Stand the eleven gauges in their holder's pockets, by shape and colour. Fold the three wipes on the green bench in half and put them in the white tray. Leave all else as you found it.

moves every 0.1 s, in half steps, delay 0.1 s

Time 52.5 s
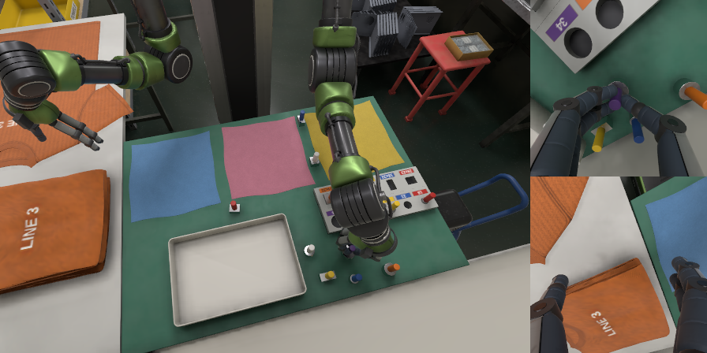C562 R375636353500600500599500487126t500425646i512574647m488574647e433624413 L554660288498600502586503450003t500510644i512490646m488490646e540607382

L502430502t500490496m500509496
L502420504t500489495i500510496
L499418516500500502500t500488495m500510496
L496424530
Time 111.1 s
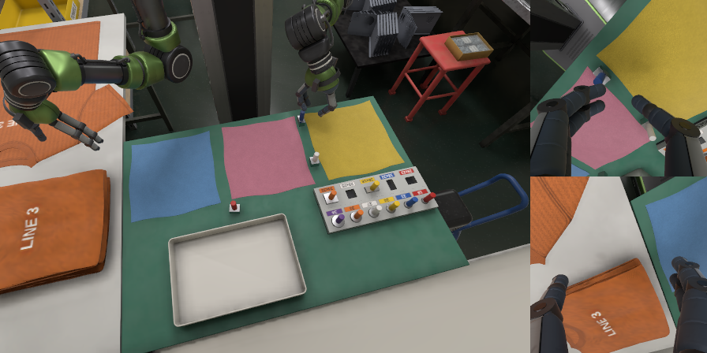C562 R374636353500600500599500487126t500425646i512574647m488574647e433624413 L536649391498600501582503442033t500525645i512476646m488476646e556614476

L473542532
L484550519
L493548509
L498542506
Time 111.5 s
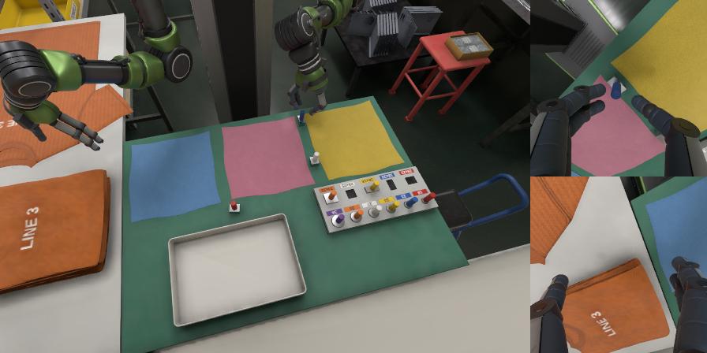C562 R375636353500600500599500487126t500425646i512574647m488574647e433624413 L532656396498600502582503443033t500525645i512476646m488476646e566612475

L500530502
L500520502
L500512500
hold
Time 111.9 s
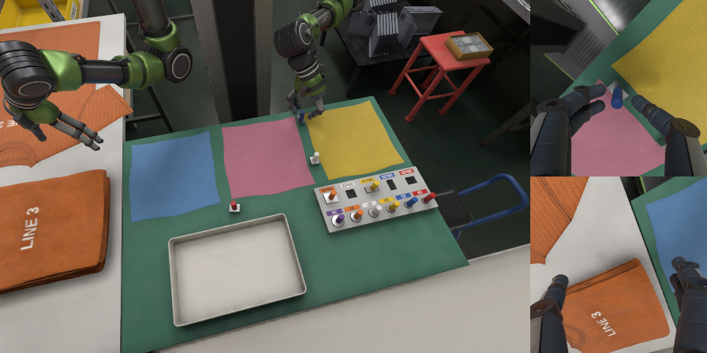C562 R375636353500600500599500487126t500425646i512574647m488574647e433624413 L532660396498600502582503443033t500525645i512476646m488476646e566612476

hold
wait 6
Lt500495500i500504500m500504500
hold
Lt500495500i500504500m500504500
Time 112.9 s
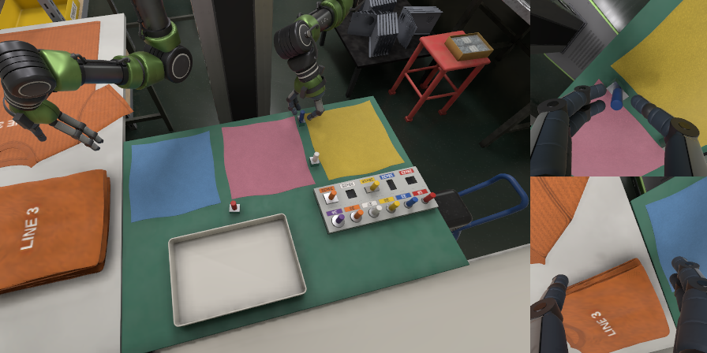C562 R375636353500600500599500487126t500425646i512574647m488574647e433624413 L532660396498600502582503443029t500523645i512477646m488477646e566612476

Lt500495500i500504500m500504500
Lt500495500i500504500m500504500
Lt500495500i500504500m500504500
Lt500495500i500504500m500504500
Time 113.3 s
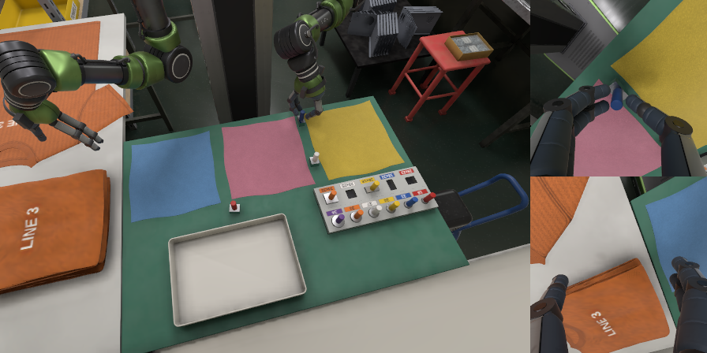C562 R375636353500600500599500487126t500425646i512574647m488574647e433624413 L532660396498600502582503443017t500516645i512483646m488482646e566612476

Lt500495500i500504500m500504500
Lt500495500i500504500m500504500
Lt500495500i500504500m500504500
Lt500501500i500504500m500501500
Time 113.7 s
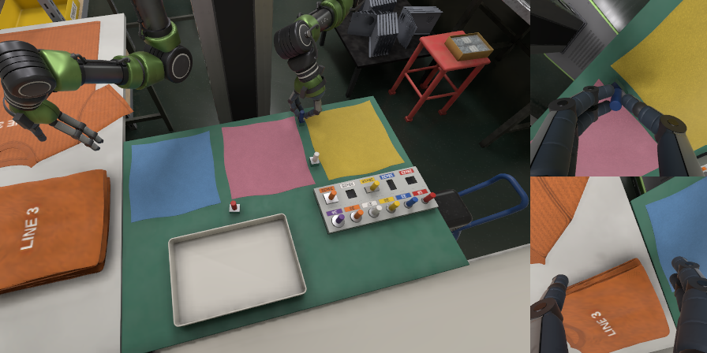C562 R375636353500600500599500487126t500425646i512574647m488574647e433624413 L532660396498600502582503443008t500512646i512487646m488486647e566612476

Lt500501500i500504500m500499500
Li500505500
Li500505500
Li500505500
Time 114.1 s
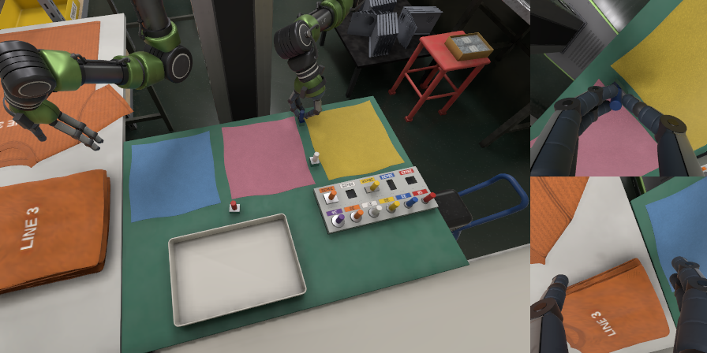C562 R375636353500600500599500487126t500425646i512574647m488574647e433624413 L532660396498600502582503443008t500513646i512491647m488485647e566612476

Lt500497498i500501499m500502499
Lt500493497i500503498m500505498
Lt500492497i500503498m500506498
Lt500492497i500504498m500507498
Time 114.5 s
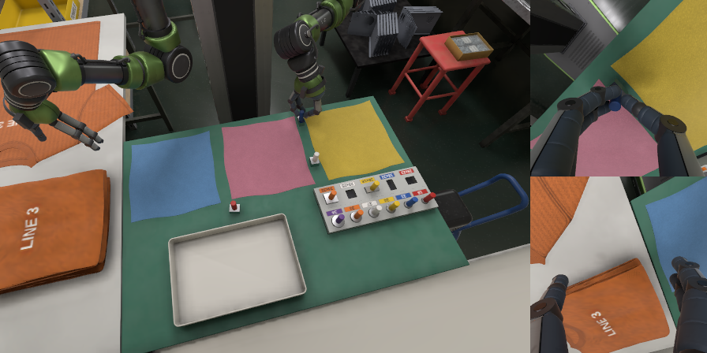C562 R375636353500600500599500487126t500425646i512574647m488574647e433624413 L532660396498600502582503442004t500511645i512494646m488485646e566612476

Lt500492497i500504498m500509497
Lm500510497
Lm500511496
Li500501500
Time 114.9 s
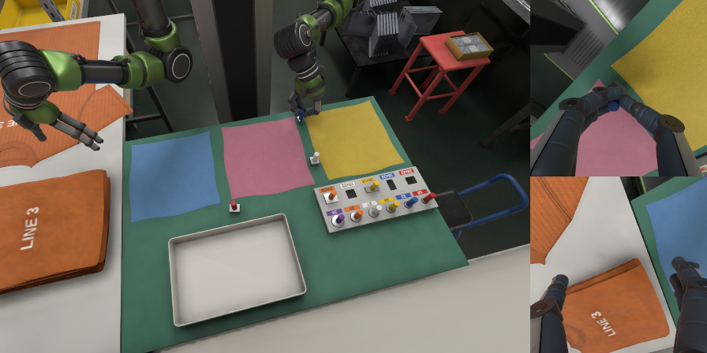C562 R375636353500600500599500487126t500425646i512574647m488574647e433624413 L532660396498600502582503442000t500509644i512497644m488485647e566612476

Lt500493497
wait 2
L500494502
L500484500
L500472500
L506462494
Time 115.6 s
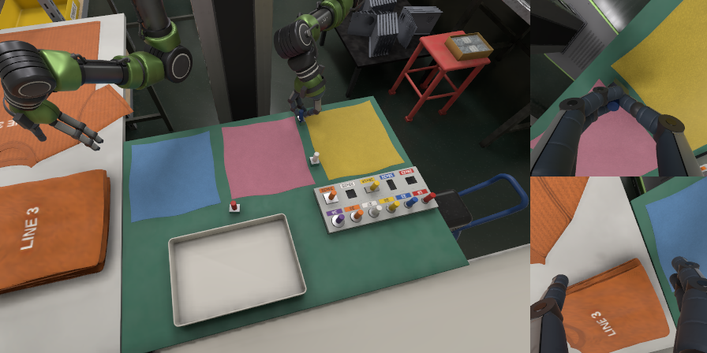C562 R375636353500600500599500487126t500425646i512574647m488574647e433624413 L532660396498600502582503443000t500509644i512497644m488485647e566612476

L513454489
L526454476t500491496m500513495
L539462463t500490495i500502499m500514494
L550472450t500489495i500503499m500515494
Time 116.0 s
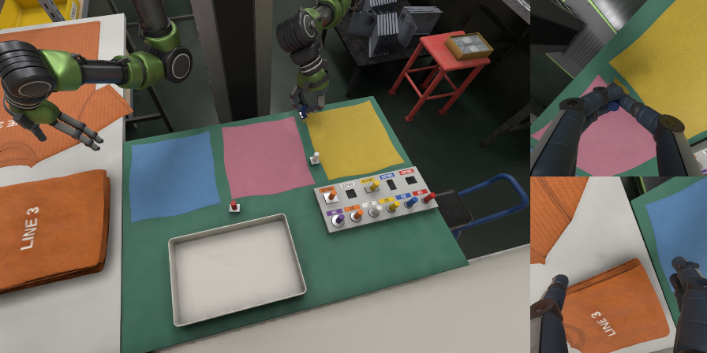C562 R375636353500600500599500487126t500425646i512574647m488574647e433624413 L533653394498600502582503443000t500509644i512497644m488485647e563612476

L561480441
L565486435
L571488433m500516493
L571488433
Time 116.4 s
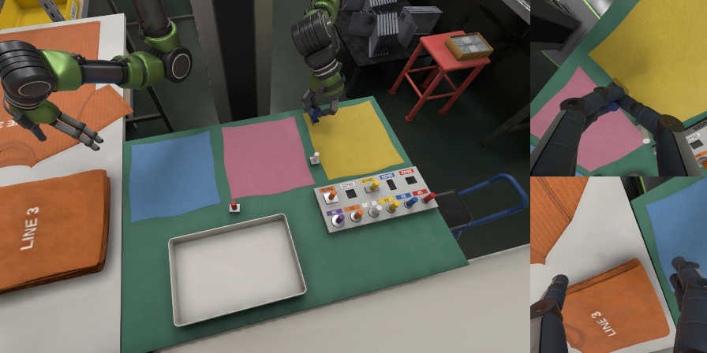C562 R374636353500600500599500487126t500425646i512574647m488574647e433624413 L543650384497600503582504443000t500508644i512498644m488485646e546617473

L572488431500502500500
L572486431
L572488431
L571486433498502500500
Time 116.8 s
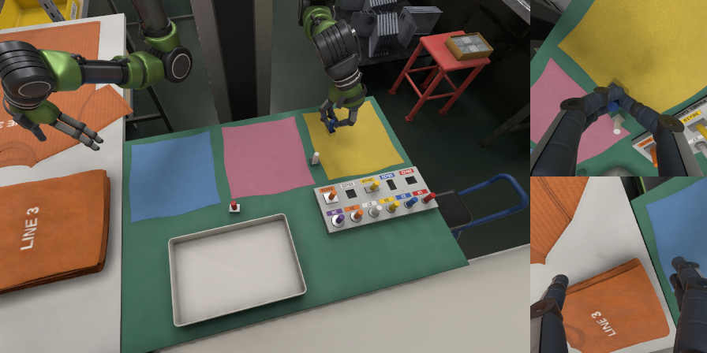C562 R374636353500600500599500487126t500425646i512574647m488574647e433624413 L554648373497600503581504442000t500508644i512498644m488486646e538621461

L571488433500502502500i500501500
L571486433
L569486433
L569488433500502500500
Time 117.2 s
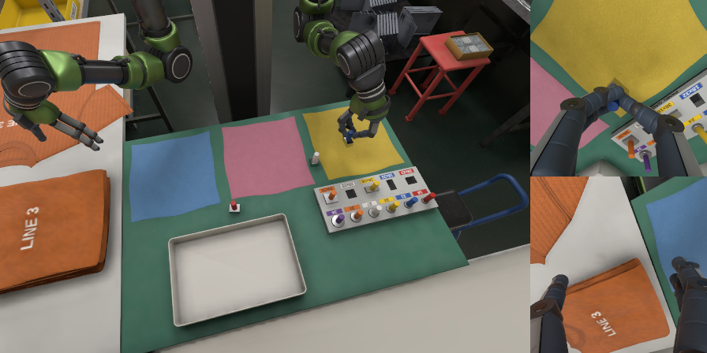C562 R374636353500600500599500487126t500425646i512574647m488574647e433624413 L564646364496600503581505441000t500508644i512498644m488486646e537623450

L569488433
L569488433500502500500
L569486433
L569486433500502502500
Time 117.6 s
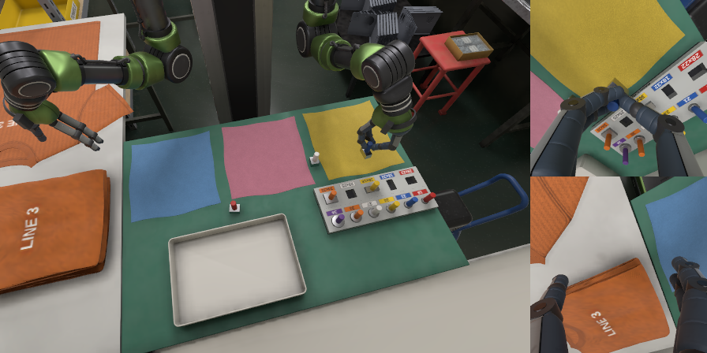C562 R375636353500600500599500487126t500425646i512574647m488574647e433624413 L576645352495600504580506440000t500508644i512498645m488486646e541624433

L569486433
L567492435
L565500439
L554516450m500517492
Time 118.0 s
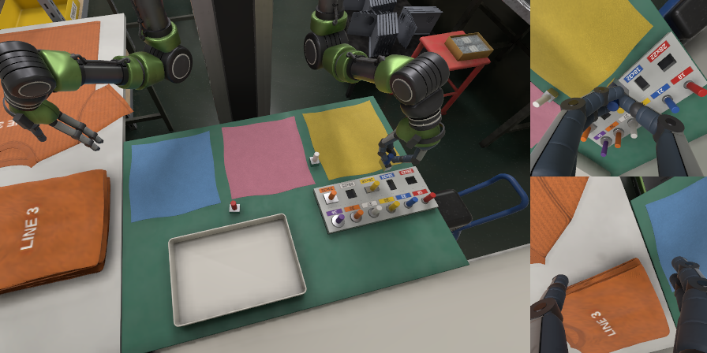C562 R375636353500600500599500487126t500425646i512574647m488574647e433624413 L586643341494600504580507440000t500508644i512498645m488486646e547623420

L537534467
L522546482
L509548493
L502542498i500500501
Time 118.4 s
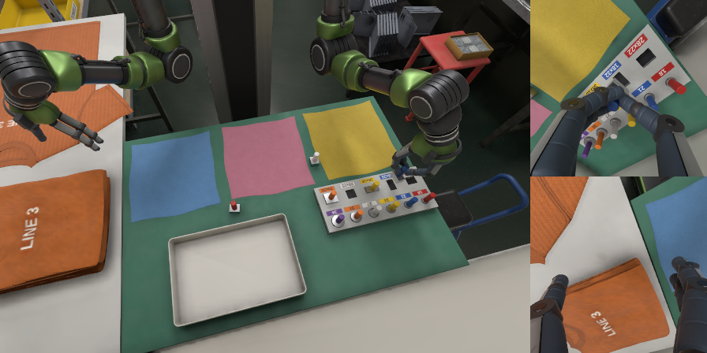C562 R375636353500600500599500487126t500425646i512574647m488574647e433624413 L592647335494600504580507440000t500508644i512498645m488486646e548622417

L500530502
L500518502
hold
L500504502
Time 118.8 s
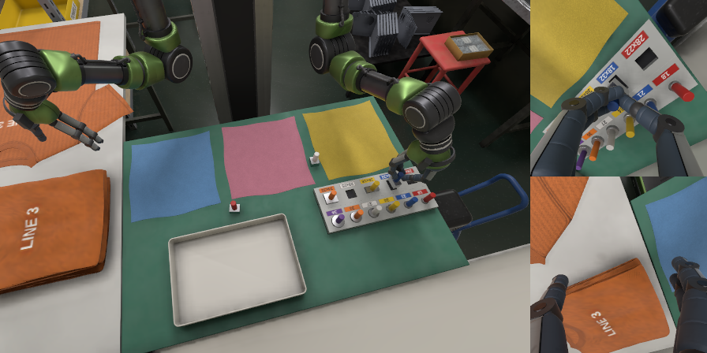C562 R375636353500600500599500487126t500425646i512574647m488574647e433624413 L593653335495600504580507440000t500508644i512498645m488486646e548622418

hold
hold
hold
L500498502500502500500
L502500500500506504500
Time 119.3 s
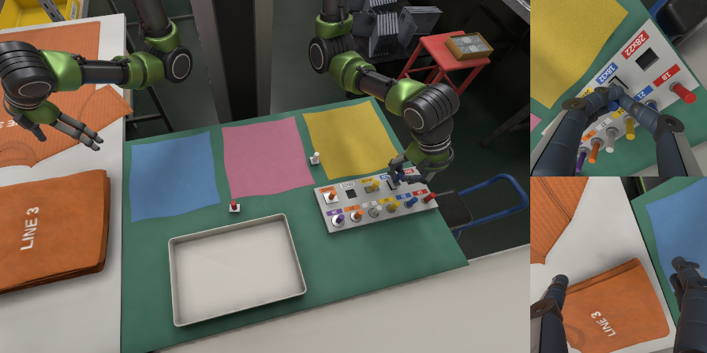C562 R375636353500600500599500487126t500425646i512574647m488574647e433624413 L593654335495600504580507440000t500508644i512498645m488486646e548622419

L504500500501510510500
L506502500501510512500
L506504502
L504506502
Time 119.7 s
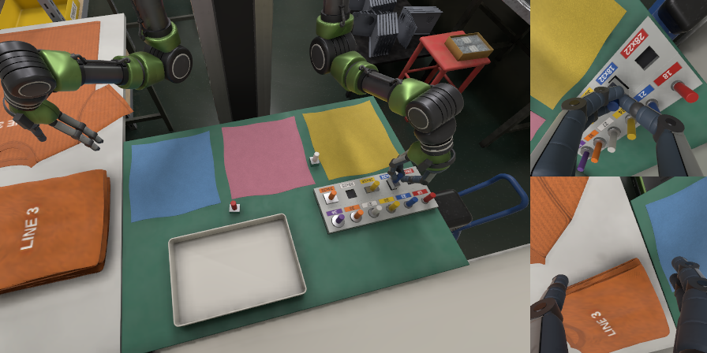C562 R375636353500600500599500487126t500425646i512574647m488574647e433624413 L593654335490599505576511436000t500508644i512498645m488486646e549622418

L500506504500502502500
L500506502
L500506502
L500506502
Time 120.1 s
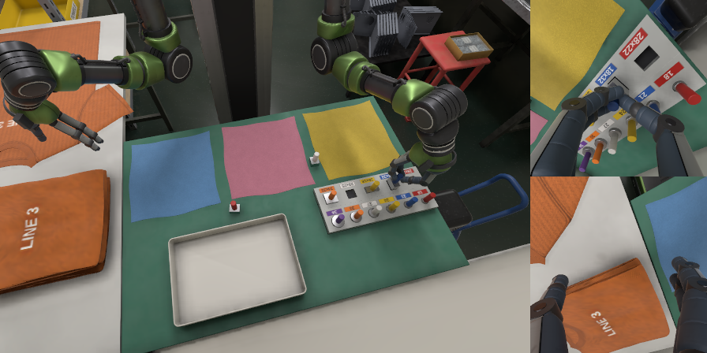C562 R375636353500600500599500487126t500425646i512574647m488574647e433624413 L593655335489599505576512436000t500508644i512498645m488486646e549622418

L500506502
L500506502
L500508502
L500508502
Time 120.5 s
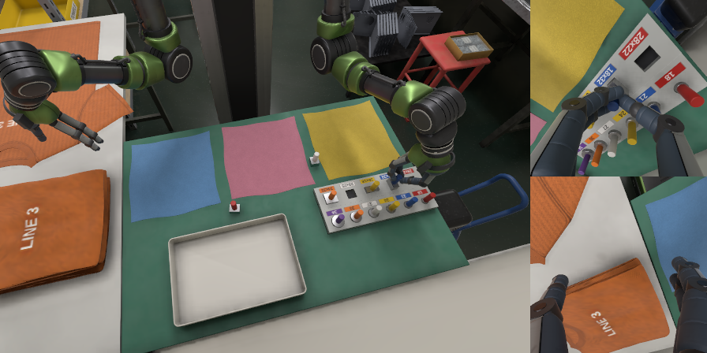C562 R375636353500600500599500487126t500425646i512574647m488574647e433624413 L593657335489599505575512435000t500508644i512498645m488486646e549622418

L500508502
L500506502
L500504502t500491496i500501499m500518492
L500504502
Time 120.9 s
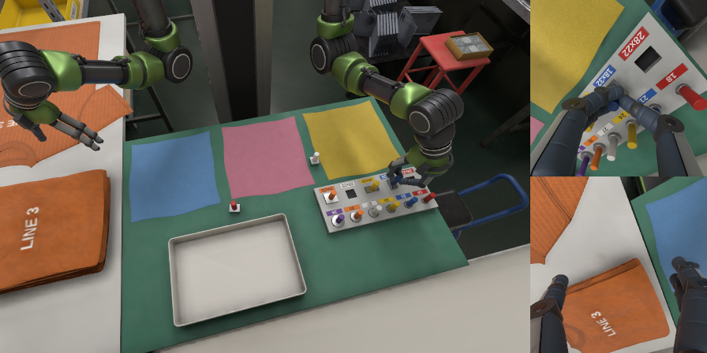C562 R375636353500600500599500487126t500425646i512574647m488574647e433624413 L593658335489599505575512435000t500508644i512498645m488486646e549622418

hold
L500502502
L500502502
L500502502
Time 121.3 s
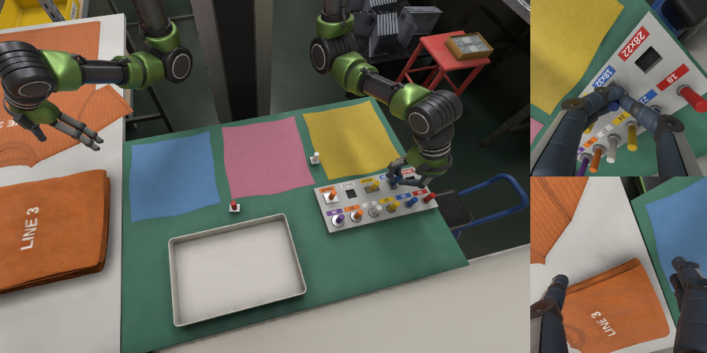C562 R375636353500600500599500487126t500425646i512574647m488574647e433624413 L593659335489599505575512435000t500508644i512498645m488486646e549622419

hold
Li500499500
hold
hold
L500500502t500495498m500509496
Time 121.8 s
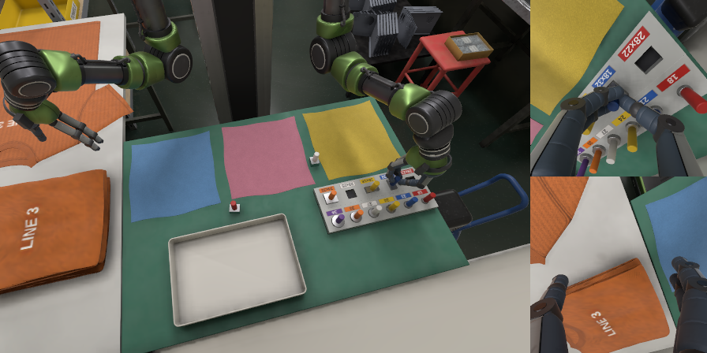C562 R375636353500600500599500487126t500425646i512574647m488574647e433624413 L593659335489599505576512435000t500508644i512497645m488485646e549622419

Lt500501500i500501500m500501500
Lt500502500i500499500m500499500
Lt500503500i500497500m500498500
Lt500503500i500495500m500497500
Lt500508500i500485501m500492500
Lt500513501i500479502m500486500
Li500478501m500488500
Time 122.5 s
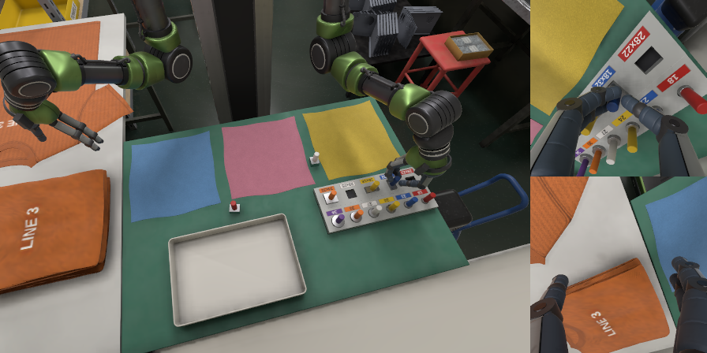C562 R375636353500600500599500487126t500425646i512574647m488574647e433624413 L593659335489599505576512435014t500515644i512489645m488479646e549622419

Lt500508501i500489501m500496500
Li500497501m500503500
Lm500505500
hold
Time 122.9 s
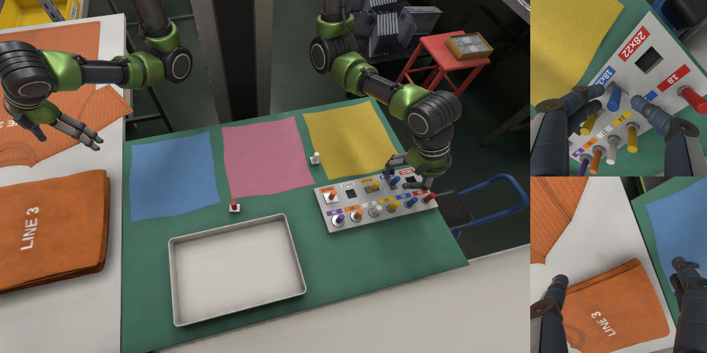C562 R375636353500600500599500487126t500425646i512574647m488574647e433624413 L593659335489599505576512435034t500525645i512475647m488473647e549622419

Li500501500
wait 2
L500496500
L500492500
L500482502
L500474502
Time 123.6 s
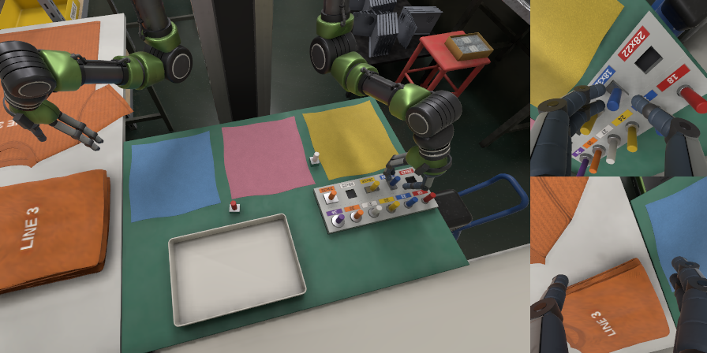C562 R375636353500600500599500487126t500425646i512574647m488574647e433624413 L593659335489599505576512436033t500525645i512476647m488476647e549622418

L500464502
L500454502
L494446502
L486442501
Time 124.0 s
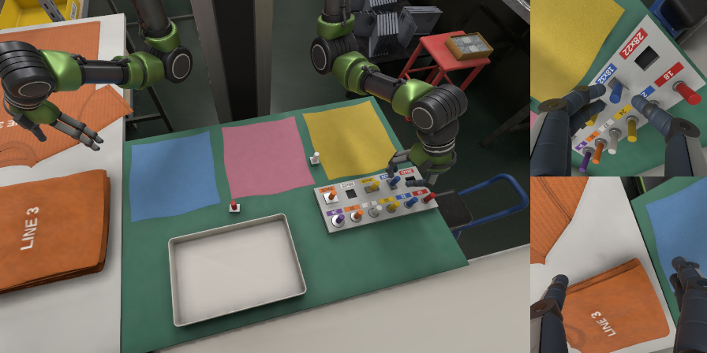C562 R375636353500600500599500487126t500425646i512574647m488574647e433624413 L593653335489599505576511436033t500525645i512476647m488476647e549622417

L466448495
L446460494
L429476490
L417488489
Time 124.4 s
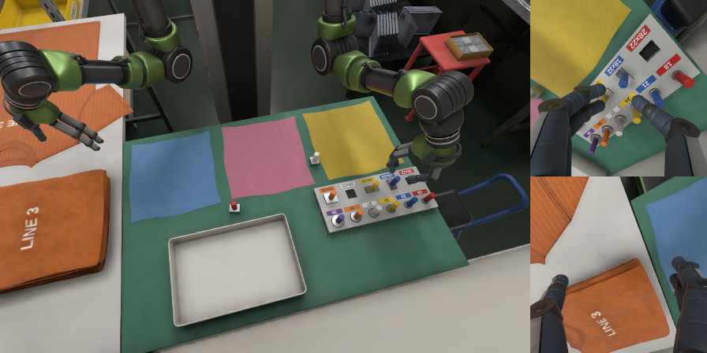C562 R375636353500600500599500487126t500425646i512574647m488574647e433624413 L589646334489599505576511435033t500525645i512476647m488476647e549622416

L411496489
L407498489500502500500
L405500488
L403500488498504498500
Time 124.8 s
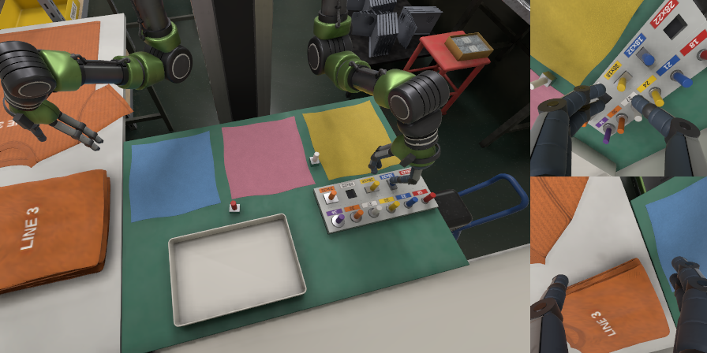C562 R375636353500600500599500487126t500425646i512574647m488574647e433624413 L576645332490599505575511435033t500525645i512476647m488476647e546622417

L403500488
L403500488498504498500
L403500486498502498500
L403500486498504498500
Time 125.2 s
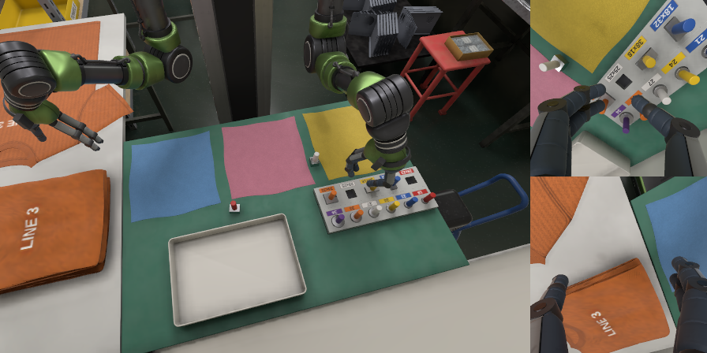C562 R374636353500600500599500487126t500425646i512574647m488574647e433624413 L559645330491600505574510434033t500525645i512476647m488476647e541622418

L403500486498504498500
L403500488498504498500
L405500488498502496500
L405500488498502496500
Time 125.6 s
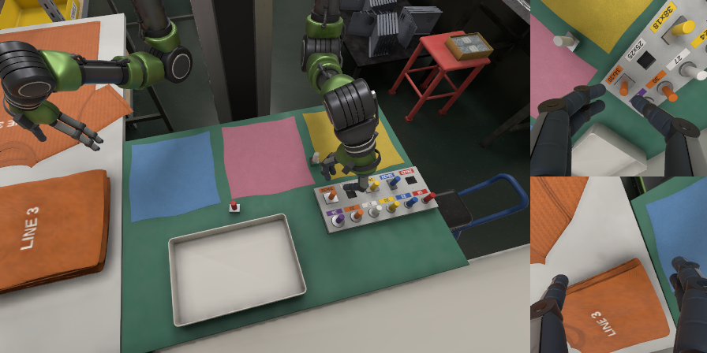C562 R374636353500600500599500487126t500425646i512574647m488574647e433624413 L545645328493600504573508432033t500525645i512476647m488476647e539622417

L405500488498502498500
L403500488498504498500
L403500488
L403500486498504498500
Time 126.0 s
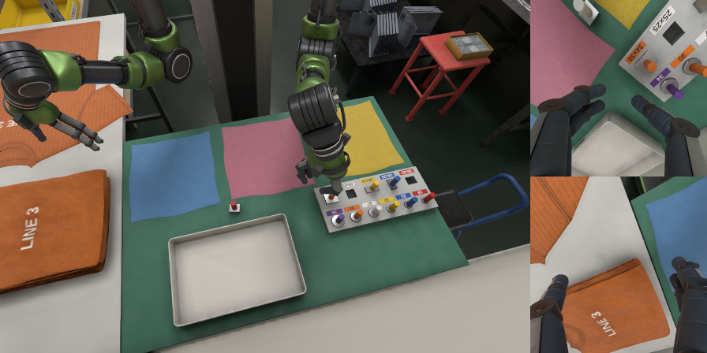C562 R374636353500600500599500487126t500425646i512574647m488574647e433624413 L528646325495600503572505431033t500525645i512476647m488476647e534621413

L405500488
L405500488498504498500
L405500488
L403500488498502498500
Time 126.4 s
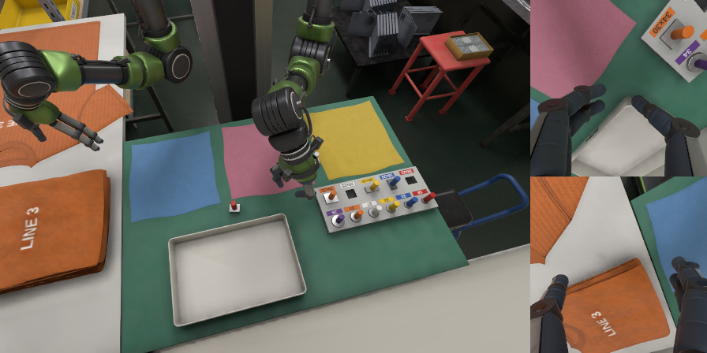C562 R374636353500600500599500487126t500425646i512574647m488574647e433624413 L515646323497600503571504430033t500525645i512476647m488476647e530620410

L403500486
L405500488
L407500489
L409500489
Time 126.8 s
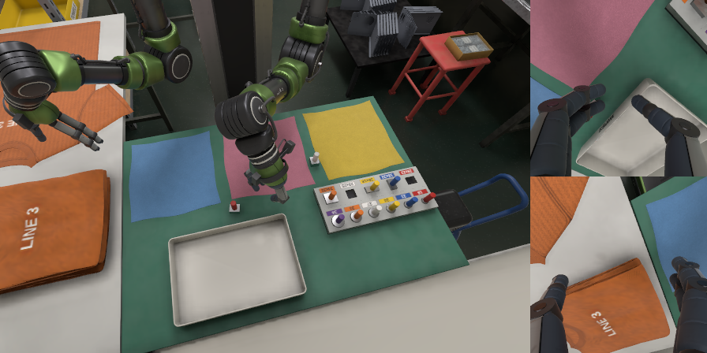C562 R374636353500600500599500487126t500425646i512574647m488574647e433624413 L499646321498600502571503430033t500525645i512476647m488476647e524618405

L413506489
L421514490
L438530493
L458544497
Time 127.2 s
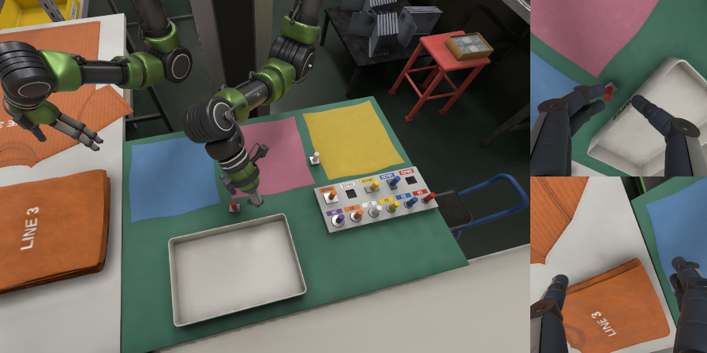C562 R374636353500600500599500487126t500425646i512574647m488574647e433624413 L485647319498600502571503430033t500525645i512476647m488476647e517614401

L476552498
L490552501
L496546502
L500538504
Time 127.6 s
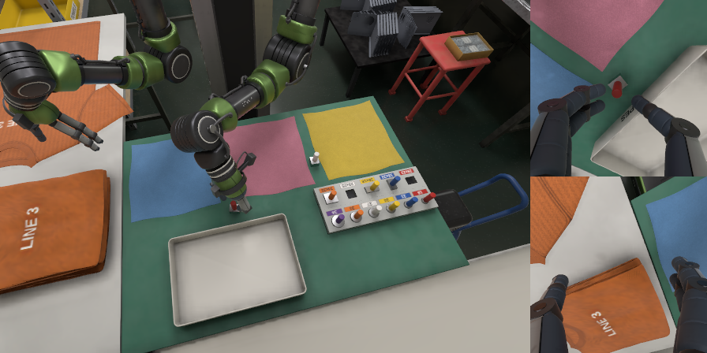C562 R374636353500600500599500487126t500425646i512574647m488574647e433624413 L480655318498600502571503430033t500525645i512476647m488476647e515614400

L502528502
L502518502
L502510502
hold
